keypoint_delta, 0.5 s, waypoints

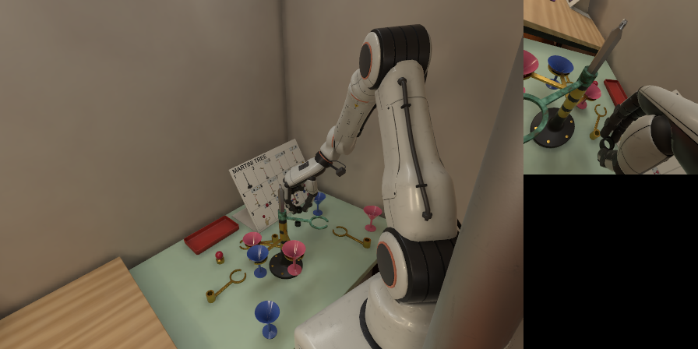R 81 607 836, -4 100 2, -100 -5 9, 18, tips 21 45 176, 33 84 179, 9 86 177, -15 61 80, -31 59 73. Base. Camera 790, -4 48 88, 100 9 0

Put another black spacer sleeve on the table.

R537609515487499504518500507t501509498i499496499m500497499r500501500l501500500 B500500500
